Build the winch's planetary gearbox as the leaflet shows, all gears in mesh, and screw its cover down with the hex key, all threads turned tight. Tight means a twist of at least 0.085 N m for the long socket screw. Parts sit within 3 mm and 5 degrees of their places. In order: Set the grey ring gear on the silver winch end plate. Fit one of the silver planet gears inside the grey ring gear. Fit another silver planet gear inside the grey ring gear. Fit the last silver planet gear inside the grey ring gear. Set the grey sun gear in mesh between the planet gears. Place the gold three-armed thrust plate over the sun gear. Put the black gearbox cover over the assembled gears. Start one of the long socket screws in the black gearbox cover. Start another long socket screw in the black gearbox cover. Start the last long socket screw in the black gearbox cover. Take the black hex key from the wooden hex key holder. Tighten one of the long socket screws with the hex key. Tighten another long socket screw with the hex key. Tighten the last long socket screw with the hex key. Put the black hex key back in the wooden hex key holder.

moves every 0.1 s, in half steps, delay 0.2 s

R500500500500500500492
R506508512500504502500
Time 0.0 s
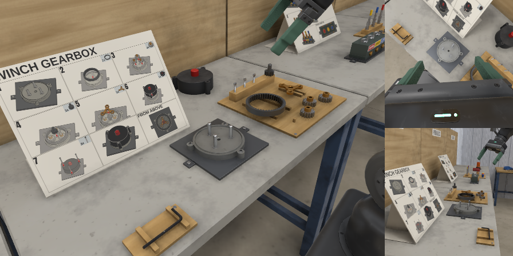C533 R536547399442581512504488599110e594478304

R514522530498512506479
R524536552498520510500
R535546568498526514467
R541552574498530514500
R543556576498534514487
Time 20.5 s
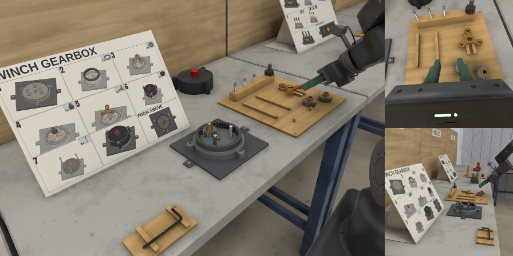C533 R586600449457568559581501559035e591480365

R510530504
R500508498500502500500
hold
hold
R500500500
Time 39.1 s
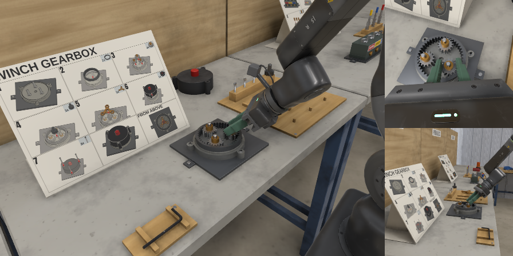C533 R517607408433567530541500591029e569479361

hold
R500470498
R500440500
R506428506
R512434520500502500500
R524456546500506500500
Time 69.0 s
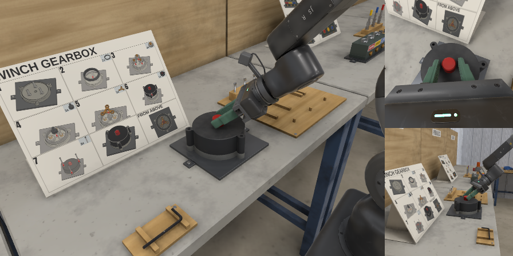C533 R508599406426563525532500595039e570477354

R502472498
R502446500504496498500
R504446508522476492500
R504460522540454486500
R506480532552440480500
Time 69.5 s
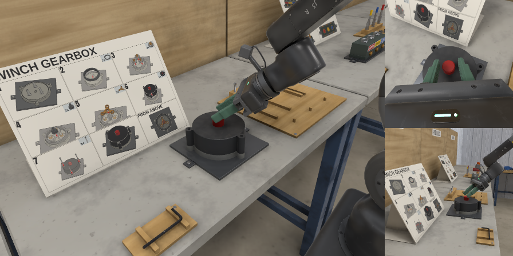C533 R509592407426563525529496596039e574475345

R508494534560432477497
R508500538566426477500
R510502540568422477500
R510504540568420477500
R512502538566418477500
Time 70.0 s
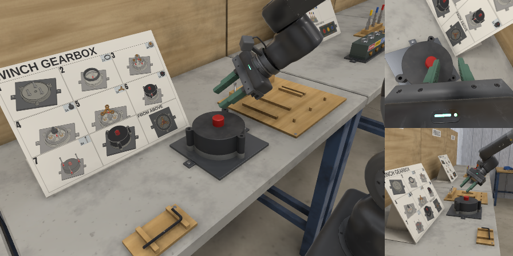C533 R511588416428568514465446577036e572476351

R512502538566416479500
R512504540564414481496
R512504542562414481500
R512502542562412481500
R514502540558410481500
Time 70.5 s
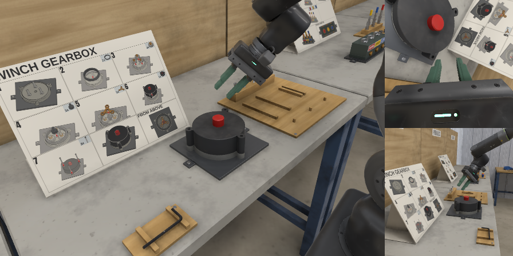C533 R515589429437578502424439477032e569479361

R514502540556410481500
R514504542554408484500
R514502542552404484497
R514502544548404482500
R514502544544404482500
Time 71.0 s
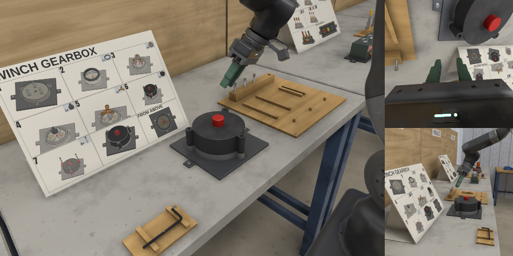C533 R519590439451587497467478408032e565483369

R516502544540400484496
R516502544538398482497
R516502544534398482500
R516502544530398482500
R518502546526398480500
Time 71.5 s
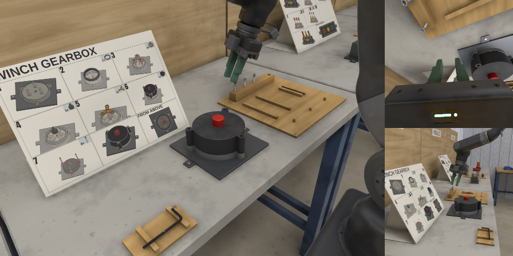C533 R523591452472596495558512419026e559488378

R518502546520400478500
R516508544516406478500
R514516538514416482497
R510530522510444488500
R504540510504474494500
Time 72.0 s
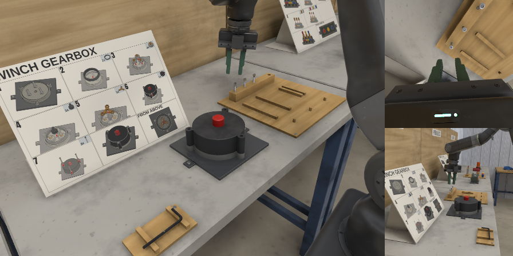C533 R528593465496600498600504502026e553494387

R502528502502492498500
hold
hold
hold
hold
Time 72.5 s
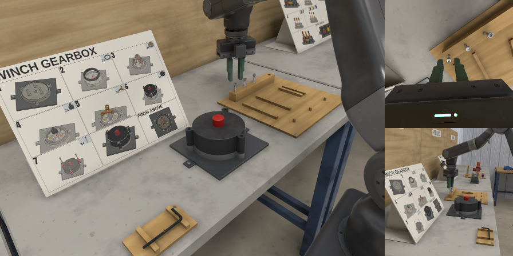C533 R529599468500600500598500521023e552496389

hold
R500508498500498500500
R500518496500494500500
R500520496500492500500
R500516496500494500500
R500508498
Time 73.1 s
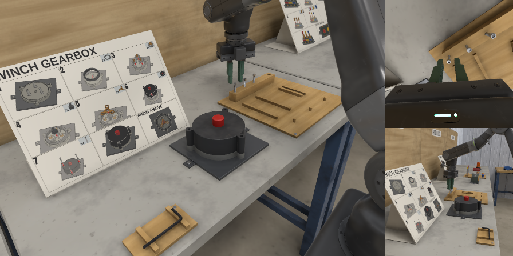C533 R529603468500600500597500525023e551497390

hold
hold
R500498498500500500477
hold
hold
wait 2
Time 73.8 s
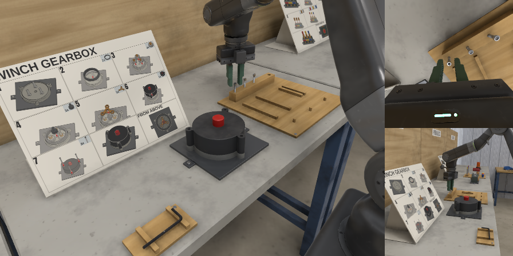C533 R529604468500600500597500525011e551498391

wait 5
R502498496
hold
hold
hold
R500470498
R500442496
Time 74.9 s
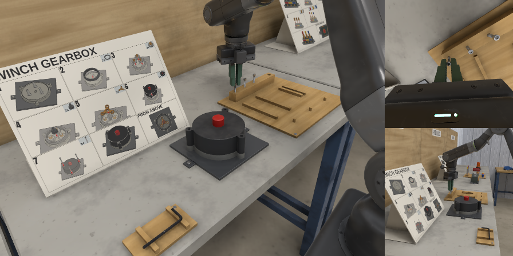C533 R529604467500600500597500525009e551498391

R498422486500498500500
R494418474500494500500
R486432448500490500500
R477458422500486500500
R473480406500482500500
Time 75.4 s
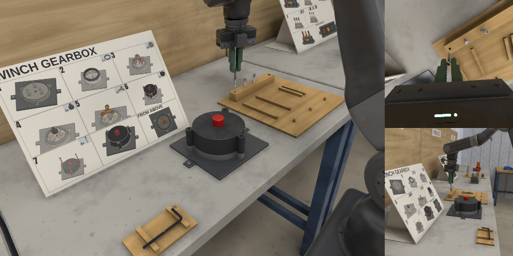C533 R528587464500600500596500528009e554490380

R473490400500480500500
R473494398500480500500
R473496400498482500500
R477498410498484500500
R481500426500486500500
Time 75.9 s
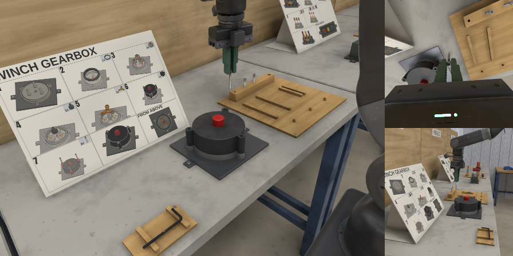C533 R520582438500600501589500545009e557481362

R488514452500490500500
R494528474
R498520490
hold
hold
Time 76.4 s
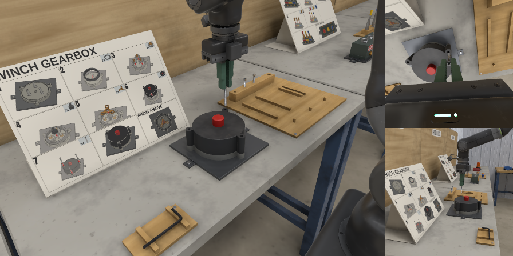C533 R516586424500600500585499553009e558480356

hold
hold
R502500500
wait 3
R502502500498500502500
R500506500496500502500
R500510500
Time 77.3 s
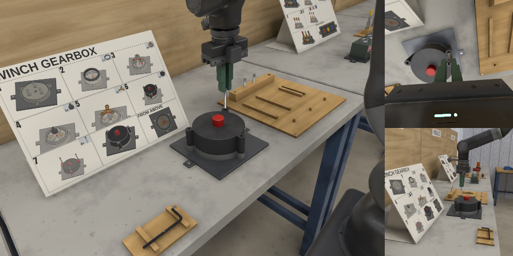C533 R516587424500600500585500553009e558480357

R500510500
R502504498
R502500498
hold
hold
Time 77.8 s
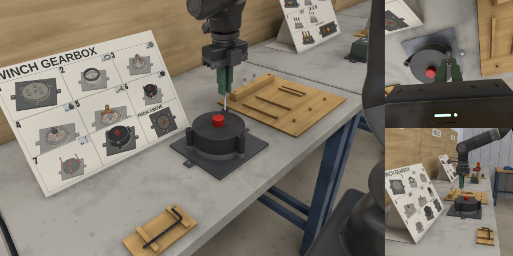C533 R516589424499600499585501553009e557480358

R500516498
R500532498
R502540500
R502538500
R502528498
R502518498
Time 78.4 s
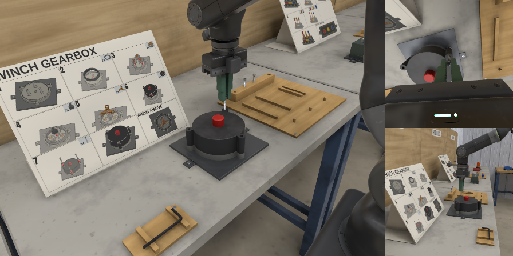C533 R516596424500600498585501553009e554482361

R500514498
R500512498
hold
hold
R502504500500546502500
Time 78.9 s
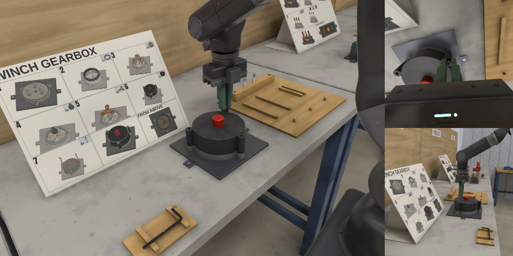C533 R516600424499600499585501553009e552483363

R502504500500594502500
R502504500500610500500
R502502498500610500500
R502502498500610500500
R502504498498612500500
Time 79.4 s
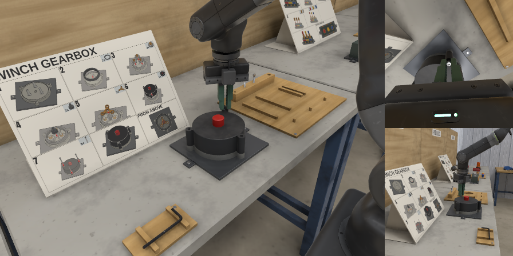C533 R516600424498600500599502490009e553483362

R502504498500612500500
R502504498500612500500
R502504498498612500500
R502504498498612500500
R500504498500612500500
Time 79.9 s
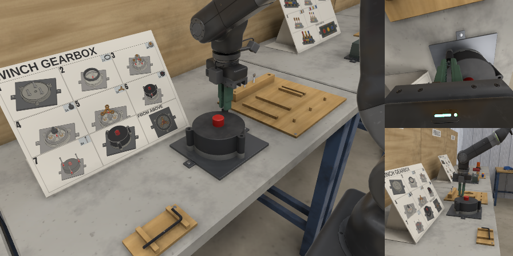C533 R516600424498600501540502408009e553483362

R500502498500612500500
R500502498498612500500
R500502498498612500500
R500502498500610500500
R500504498500610500500
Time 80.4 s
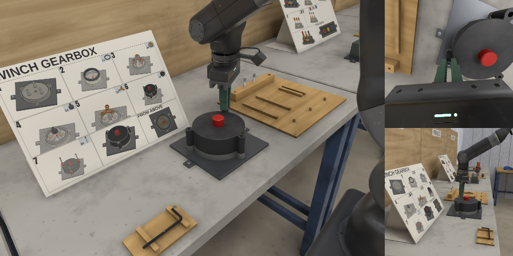C533 R516601424500600502440501420009e552483362

R500502498500612502500
R500502498500612502500
R500502498500612500500
R500502500500612500500
R500502500500612502500
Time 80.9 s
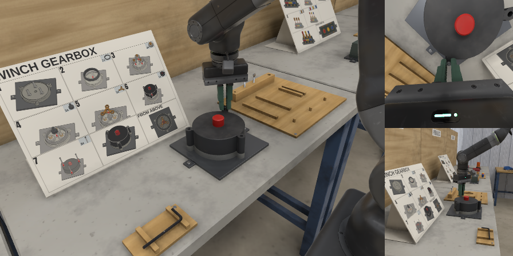C533 R516601424501600501401501513009e552483362

R500502500500612502500
R500502500500612500500
R500502500500612500500
R500502500500612502500
R500502500500612502500
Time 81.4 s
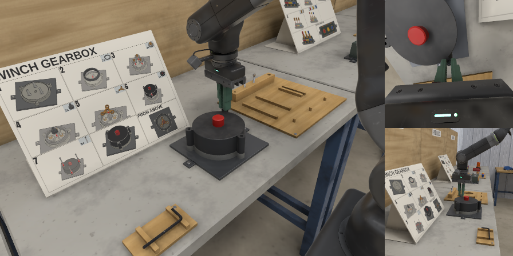C533 R516601424501600499462501593009e551483363

R500502500500612500500
R500502500500604500500
R500502500500564500500
R500502500500522500500
hold
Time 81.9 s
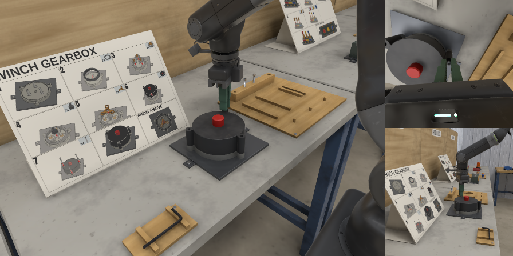C533 R516601424500600499556501583009e552483363

hold
R500502500500500500510
R500502500500500500509
hold
hold
R502500498
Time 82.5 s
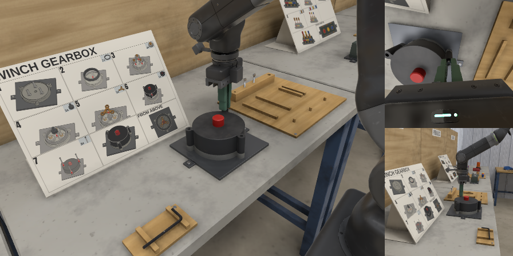C533 R516601424500600498560501580019e552483363

hold
hold
hold
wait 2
R502474498
R502452502500492500500
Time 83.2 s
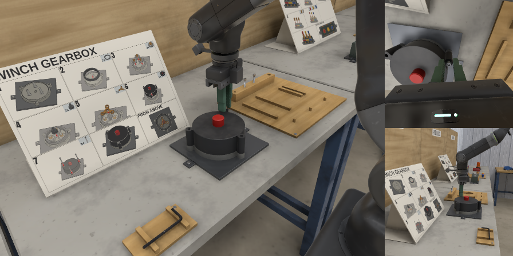C533 R516601424500600498560501580018e552483363

R508454514500462502500
R514472526500430502500
R516486534500414500500
R516496536502408500500
R516502538502400502500
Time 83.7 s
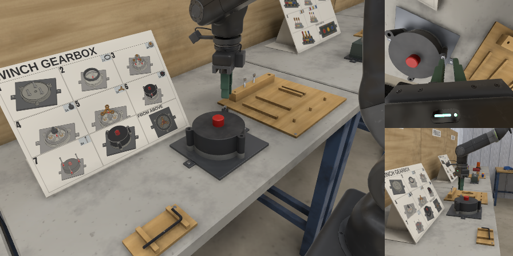C533 R518592430500600498518502598018e555482362

R518502540500396502503
R520500542500394502500
R518500542502392502500
R518502542502392500500
R518500540502392500500
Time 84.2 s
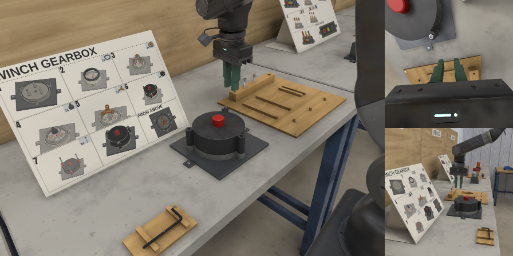C533 R523593441499600499428500569021e555485370

R520500540500392500500
R518500540502394502500
R518502542502394502500
R518500540502392500500
R518500540502392500500
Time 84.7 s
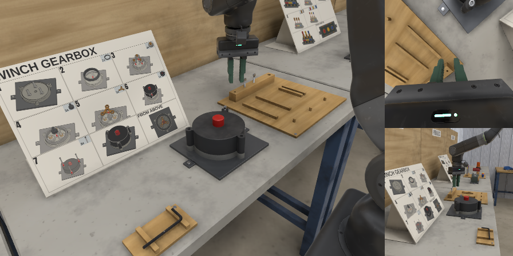C533 R528593453499600499403499474021e555488377

R518500540502392500500
R518500540502392500500
R518500540500394500503
R520500540500394500500
R518500540502394500500
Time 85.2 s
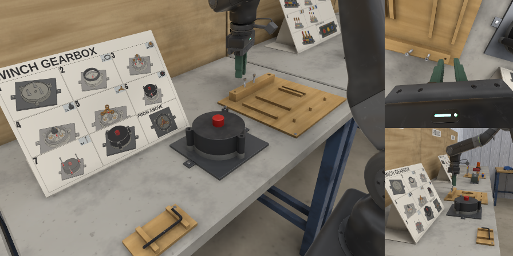C533 R533594465500600499472499404021e555493385

R516502538502398500500
R514506534502406500500
R512520526502430500500
R508530516502456500500
R502520506500478500500
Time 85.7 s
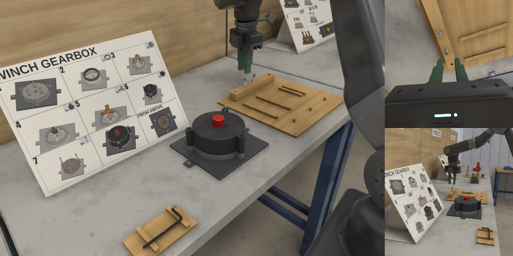C533 R538596475500600500557500418024e555498393

hold
hold
hold
hold
hold
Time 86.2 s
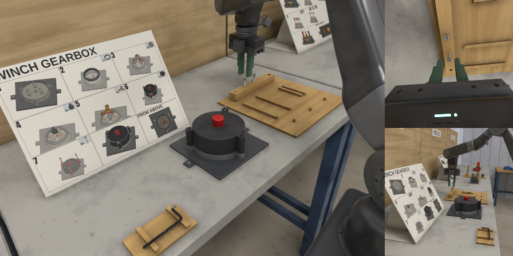C533 R538599476500600499564500423024e555499395

hold
R500498496
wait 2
R500506496502494500500
R500516496502490500500
R500518498502488500500
R500516498500490500500
R500510496500494500500
hold
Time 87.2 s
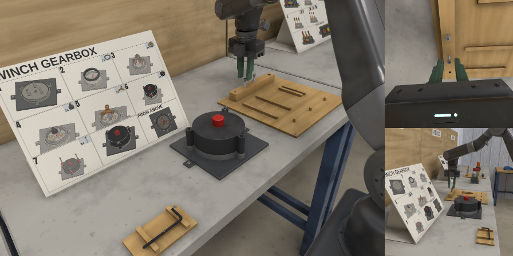C533 R538603476500600500571500429024e554500396

hold
R500498498500500500476
hold
hold
hold
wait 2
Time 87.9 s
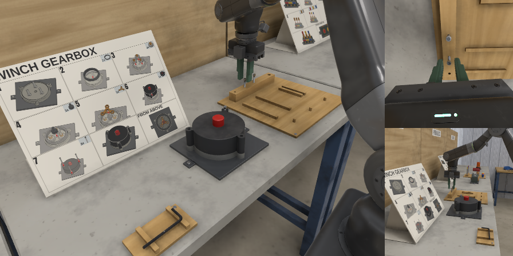C533 R538604476500600500571500430011e554500396

hold
hold
R500468498
R500438496
R500418482500494500500
R496416466500484500500
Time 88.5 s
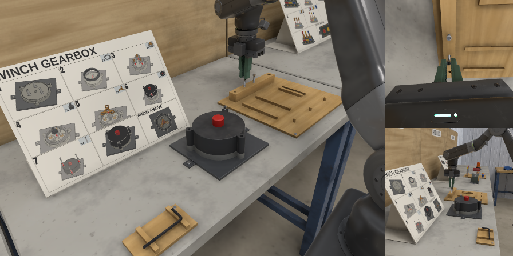C533 R538597476500600500571500430009e555498393

R489436440500470500500
R485464414500456500500
R483484398500448500500
R483492390500444500500
R483496390500442500500
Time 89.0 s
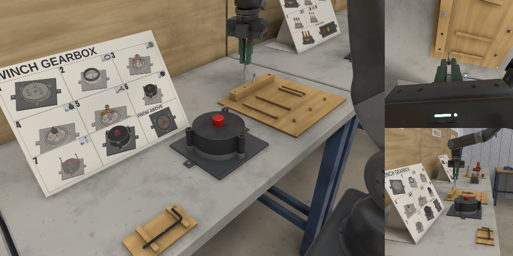C533 R534583455500600501592500461009e559487376

R483496390500442500500
R483498390498444500500
R483498390498444500500
R481496390498444500500
R481496390500444500500
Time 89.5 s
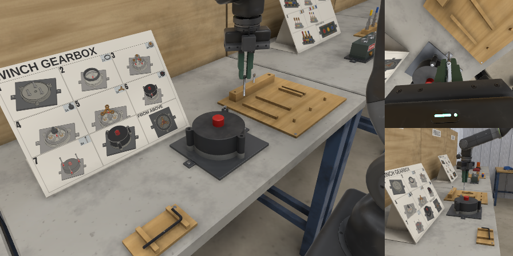C533 R529583428500600501600500510009e564478355

R483498390500444500500
R483498392498444500500
R485498404498450500500
R487502418498458500500
R492516446498472500500
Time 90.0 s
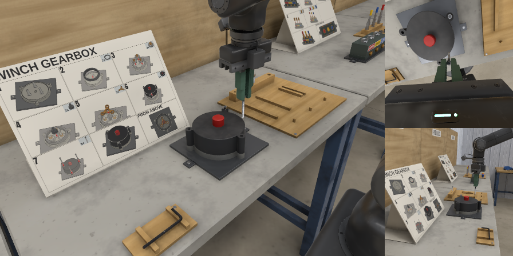C533 R524582399500600501581499559009e574474338

R494526472498486500500
R496520492500494502500
hold
R502500500500500500500
hold
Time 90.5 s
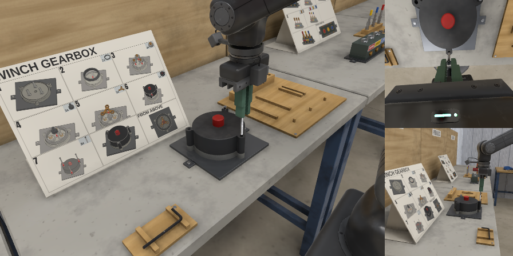C533 R523587391500600501571500570009e575474336

R500500500
R500502500
R500506500498500500500
R500510500
R500510500
hold
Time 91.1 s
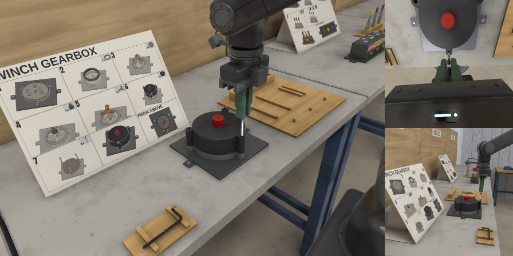C533 R523588391500600500571500570009e573474337

R500500500
hold
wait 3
R502500502
hold
R500500500
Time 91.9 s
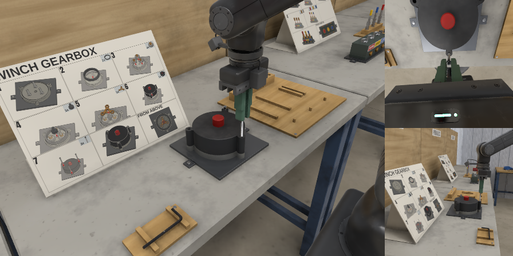C533 R523589391500600500571500570009e573474337

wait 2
R500518500
R500534500
R500540500
R502538500
R502530500
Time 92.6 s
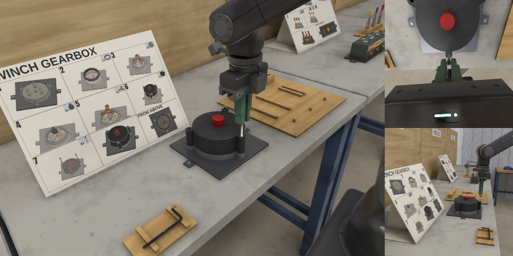C533 R523594391500600500571500570009e569475340

R502518500
R502514500
R502512500
R500508500
hold
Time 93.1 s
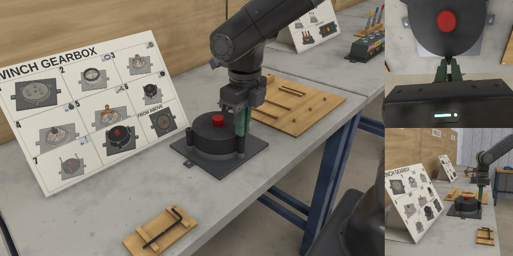C533 R523600391500600499571501570009e565476342

hold
R502506500500548500500
R500506500500596500500
R500506500500610500500
R500506500500610500500
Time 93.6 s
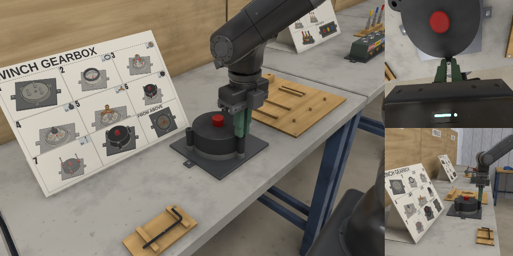C533 R523600391499600500591501541009e565476342

R500506500500612500500
R500506500500612500500
R500506500500612500500
R500506500500612500500
R502506500500612500500
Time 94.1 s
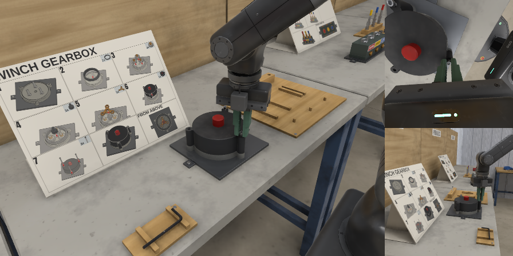C533 R522600391499600501581501441009e565476342

R502506500500610500500
R502506500500610498500
R502506500498612498500
R502506500500612500500
R502506500500612500500
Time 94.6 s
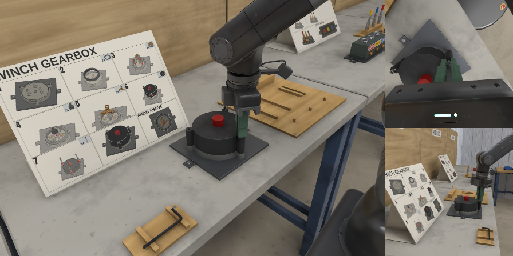C533 R522600391500600501489501401009e565476342

R502506500500612500500
R502506500500612500500
R502506500500612500500
R502506500500612500500
R502506500500612500500
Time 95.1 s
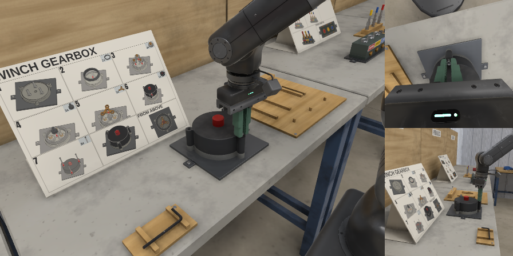C533 R522601392501600500404501471009e565476343

R502506500500612500500
R502506500500610500500
R502506500500610500500
R502506500500612500500
R502506500500612500500
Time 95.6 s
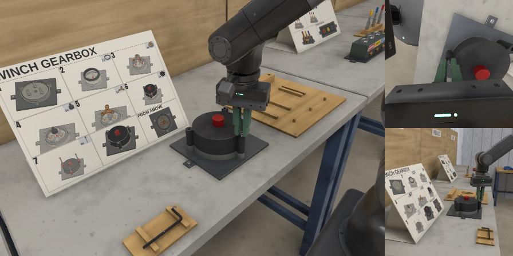C533 R523601392501600499421501561009e564476343

R502506500500612500500
R502506500500612500500
R502506500500612500500
R502506500500604500500
R502506500500564500500
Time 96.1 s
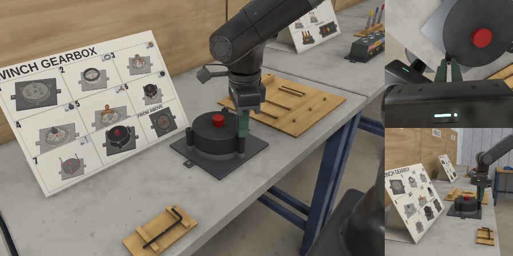C533 R523601391500600499514501599009e565476343

R502506500500524500500
hold
hold
R502506500500500500510
R502506500500500500509
hold
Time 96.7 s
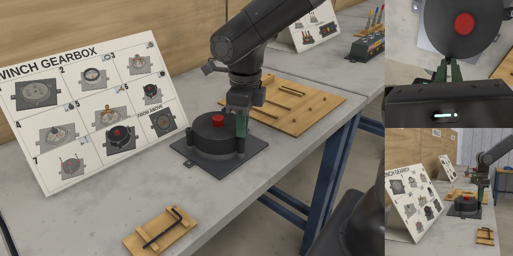C533 R523601391499600499542501591009e565476343

hold
hold
R500498500
hold
hold
hold
